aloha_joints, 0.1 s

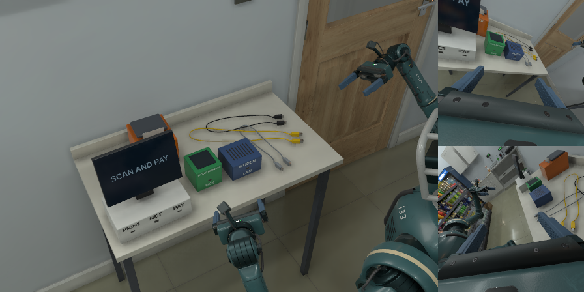R joints 54 63 -8 89 -51 89 -17, 449 -313 289, 27 92 -30, 85 -37 -37, 110. L joints 35 53 9 111 -83 81 -2, 475 289 221, 58 -70 -41, -67 -70 25, 110. Torso joints 255. Base. Camera 17 916 1182, 47 -56 -68, -78 -63 -2
[0.611, 0.931, 0.150, 1.934, -1.452, 1.421, -0.037, 1.00, 0.940, 1.094, -0.147, 1.561, -0.884, 1.547, -0.301, 1.00, 0.255, 0.000, 0.000, 0.000]

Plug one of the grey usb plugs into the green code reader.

[0.610, 0.931, 0.152, 1.936, -1.451, 1.421, -0.036, 1.00, 0.939, 1.095, -0.145, 1.562, -0.883, 1.547, -0.301, 1.00, 0.255, 0.040, 0.031, 0.000]
